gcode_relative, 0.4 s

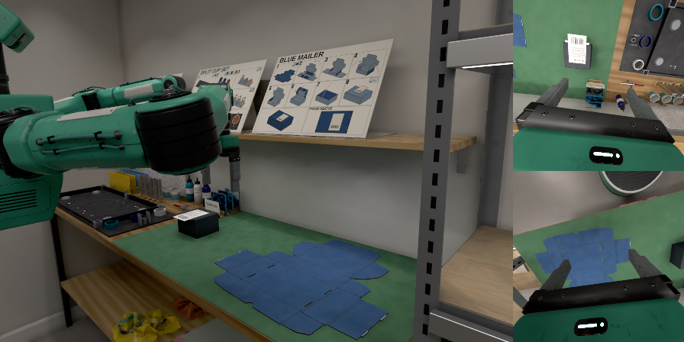R 448 -365 286, 0 0 -100, 0 100 0, 110. L 623 143 352, 0 0 -100, 0 100 0, 110. Base. Camera -41 -1050 473, 66 73 -19, 74 -67 -3

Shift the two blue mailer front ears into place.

T1 G91 G1 X0.1 Y1.2 Z0.4 A-0.1 B0.1 C0.0 S110.0
T2 G91 G1 X0.1 Y1.3 Z-0.2 A-0.1 B0.1 C0.0 S110.0
M100 (base) 3.9 -58.1 -1.9
